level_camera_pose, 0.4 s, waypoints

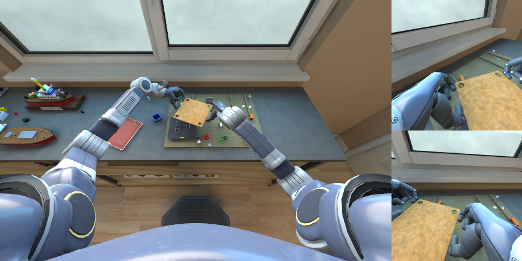R 69 552 449, -48 85 22, 41 -1 91, 20, tips 17 22 106, 17 71 108, 6 44 74, -10 40 66, -22 39 60. L -75 552 526, 49 85 -19, -36 0 -93, 20, tips 17 -22 106, 17 -72 108, 6 -43 74, -10 -40 66, -21 -39 60. Base. Head 0 57. Camera 630, 0 84 54, 100 0 0
R517638362452585522541499591020t500500500i500500500m500500500r500500500l500500500 L481638381549585481464500407020t500500500i500500500m500500500r500500500l500500500 B500500500 E500500

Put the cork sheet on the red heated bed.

R516638362452585522541499591020t504501501m500500499 L482638381549585481464500407022t505502502i499500501m500500501l500501499 B500515500
